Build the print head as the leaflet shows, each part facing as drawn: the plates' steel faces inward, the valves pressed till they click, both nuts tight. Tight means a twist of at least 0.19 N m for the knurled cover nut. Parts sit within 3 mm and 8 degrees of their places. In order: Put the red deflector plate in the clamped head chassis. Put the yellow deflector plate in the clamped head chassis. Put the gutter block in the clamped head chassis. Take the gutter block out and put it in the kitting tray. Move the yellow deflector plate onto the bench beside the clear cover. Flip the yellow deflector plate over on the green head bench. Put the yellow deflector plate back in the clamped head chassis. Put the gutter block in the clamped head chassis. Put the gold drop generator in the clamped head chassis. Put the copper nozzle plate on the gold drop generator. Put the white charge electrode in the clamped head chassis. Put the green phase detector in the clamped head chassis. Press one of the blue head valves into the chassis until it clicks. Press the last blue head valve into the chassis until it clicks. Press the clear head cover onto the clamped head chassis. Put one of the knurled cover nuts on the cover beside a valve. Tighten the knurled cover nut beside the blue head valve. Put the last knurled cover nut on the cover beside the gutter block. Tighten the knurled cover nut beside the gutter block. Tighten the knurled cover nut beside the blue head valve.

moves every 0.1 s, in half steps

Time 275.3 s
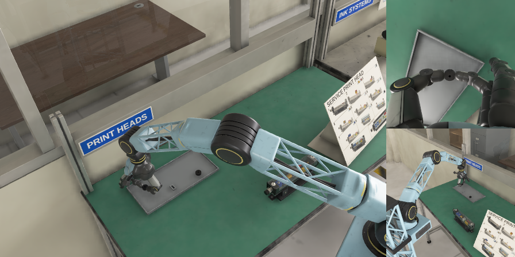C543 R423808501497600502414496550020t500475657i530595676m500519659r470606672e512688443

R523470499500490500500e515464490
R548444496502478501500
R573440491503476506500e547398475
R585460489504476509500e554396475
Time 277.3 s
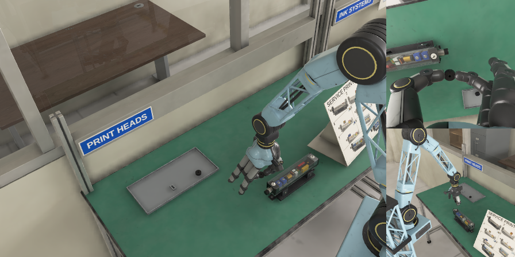C543 R537784488493600502408495460020t500475657i530595676m500519659r470606672e586621436

R587512494493472492500
R550516495496480495500
R519508499
hold
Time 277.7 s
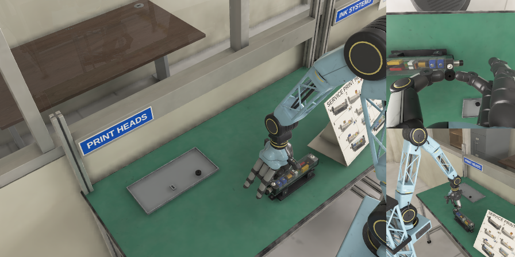C543 R550786487497600498415496447020t500475657i530595677m500519659r470606672e591620438

hold
R500500500
hold
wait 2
R500514500
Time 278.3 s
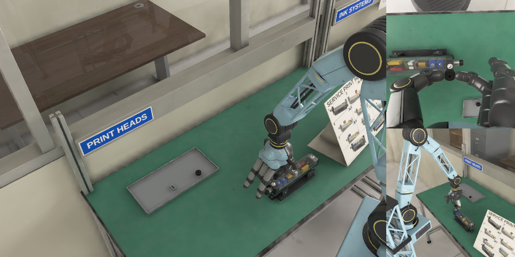C543 R550786487497600498415496448020t500475657i530595677m500519659r470606672e590620438

R501528498
R500532500
R500526500
R500516500502500501500
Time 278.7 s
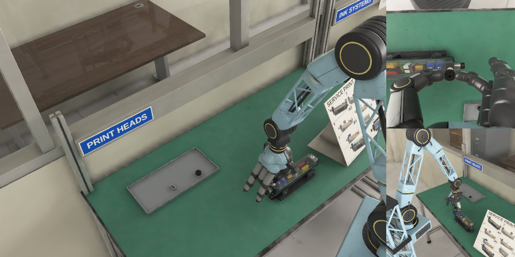C543 R550792487497600498415496448020t500475657i530595677m500519659r470606672e587622442

R500510500
R498504499
hold
R500500500
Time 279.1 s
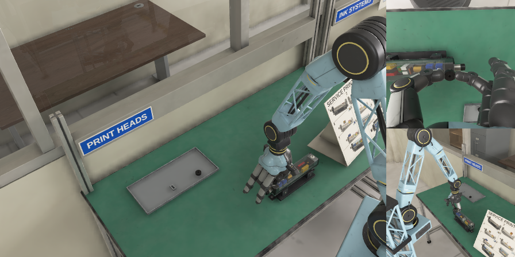C543 R550793487497600498415497448020t500475657i530595677m500519659r470606672e586623443

R504502502
hold
R501500498
R498500499
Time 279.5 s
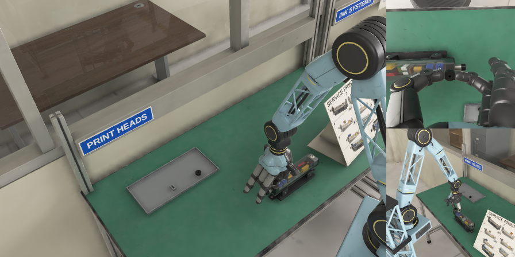C543 R550794487497600498415496448020t500476657i530595677m500519659r470606672e586623443

R497502501
hold
R500502500
R503504499
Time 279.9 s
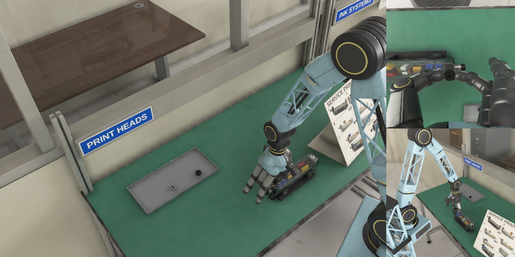C543 R550794487497600498415497448020t500476657i530595677m500519659r470606672e586623444

hold
R500502500
hold
hold
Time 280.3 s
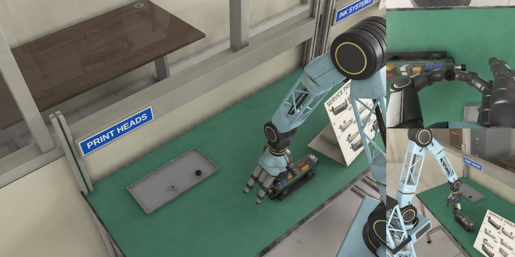C543 R550794487497600498415497448020t500476657i530595677m500519659r470606672e585623444

R500500500500534500500
R500500500500568500500
R498500499501582498500
R498500499501582498500
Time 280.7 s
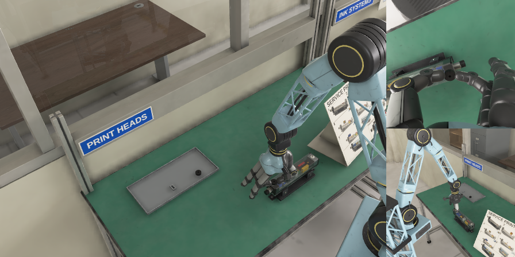C543 R550794487497600500401497485020t500476657i530595677m500519659r470606672e583623441

R498500499500582500500
R499500502500582500500e472502476
R499500502500582500500
R498500499500576500500t500503499m500494498r500501499
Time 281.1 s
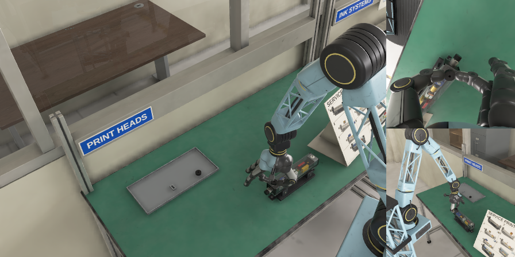C543 R549794487497600501411497545020t500476657i530595677m500519659r470606672e577624437

R500500500500546500500t500501500m500498500r500501500
R498500499501516498500t500499500m500501500
Rr500502499
Rt500499500m500501500
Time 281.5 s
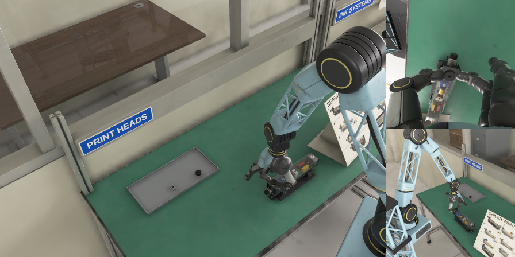C543 R549794487498600502422497563023t500474657i530595677m500520660r470606671e575624435

Rt500499500m500501500r500499501
Rt500497500m500503500r500499500
R500500500t500496500m500504500
hold
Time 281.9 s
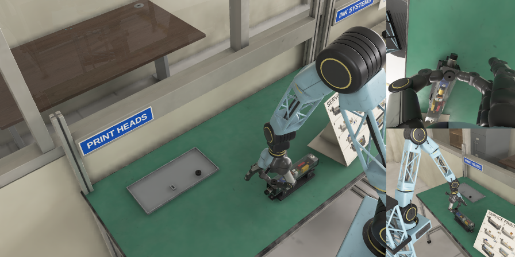C543 R549794487498600502422497562027t500472657i530595677m500523660r470602674e575624434

Rt500499500i500515492m500503500r500508495
Ri500520488r500516489
Ri500521487r500514490
Rt500501501i500516489m500501500r500515488
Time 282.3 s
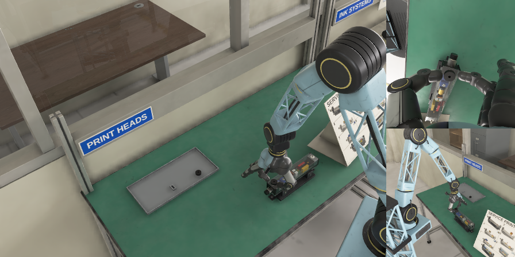C543 R549794487498600502422497562031t500471657i530613666m500525660r470610669e575624435

Ri500511492r500513490
Ri500506495r500511491
hold
Ri500502498r500505496
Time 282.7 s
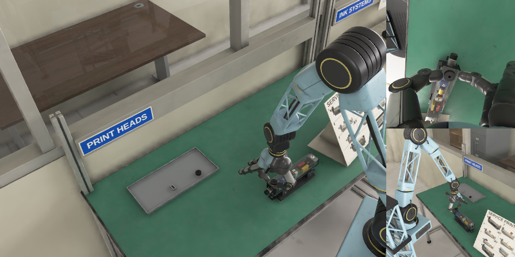C543 R549794487498600502422497562031t500472658i530624658m500526660r470619662e575624435

Rr500505496
Rr500505496
R501498503i500502498
R506498510i500503497
